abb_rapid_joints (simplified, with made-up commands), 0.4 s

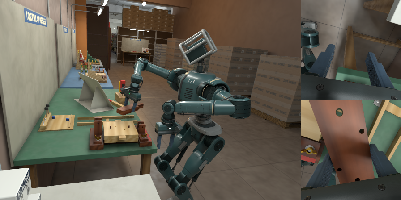R joints 111 25 -110 100 -83 81 41, 472 -100 950, 14 -13 -98, 50 -85 18, 62. L joints 109 69 -117 116 -88 78 133, 396 316 892, 1 -1 -100, 100 -4 1, 56. Torso joints 348. Base. Camera 818 1089 1387, -37 -88 -29, -93 36 8
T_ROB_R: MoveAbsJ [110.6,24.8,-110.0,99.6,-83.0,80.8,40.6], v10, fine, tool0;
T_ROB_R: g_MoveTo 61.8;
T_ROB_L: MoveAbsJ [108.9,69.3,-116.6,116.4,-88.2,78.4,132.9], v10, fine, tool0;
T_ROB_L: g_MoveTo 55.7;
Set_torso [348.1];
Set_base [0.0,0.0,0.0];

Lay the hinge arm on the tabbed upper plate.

T_ROB_R: MoveAbsJ [110.7,24.9,-110.0,99.7,-82.9,80.9,40.6], v50, fine, tool0;
T_ROB_R: g_MoveTo 47.7;
T_ROB_L: MoveAbsJ [108.9,69.3,-116.6,116.5,-88.3,78.4,133.0], v80, fine, tool0;
Set_base [13.2,33.1,-2.4];
